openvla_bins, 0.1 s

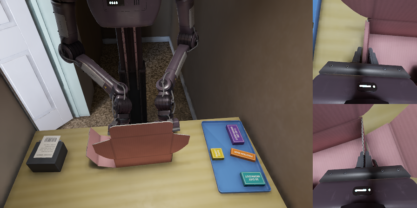R -166 213 927, -8 98 16, -99 -9 7, 3. L 59 192 939, 12 95 27, -99 14 -5, 21. Base. Camera 824, 1 -72 -69

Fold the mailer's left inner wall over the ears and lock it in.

128 128 128 128 128 128 14 128 128 128 129 126 132 0 128 128 128
